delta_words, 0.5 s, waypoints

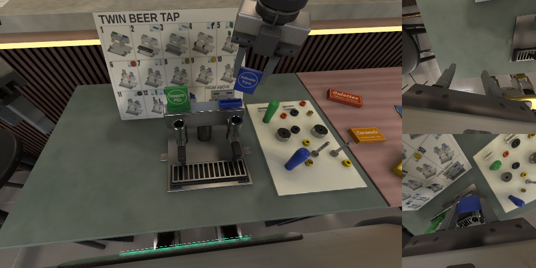R 108 215 310, -6 99 13, 96 9 -28, 49. L -302 218 179, 0 100 0, 97 0 -24, 59. Base. Head -6 55. Camera 428, 0 82 57, 100 0 0

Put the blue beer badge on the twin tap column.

R left 33 up 9 near 20 tipaway 2 ccw 22 tipright 2 close 3 L right 0 B500500500 E499500
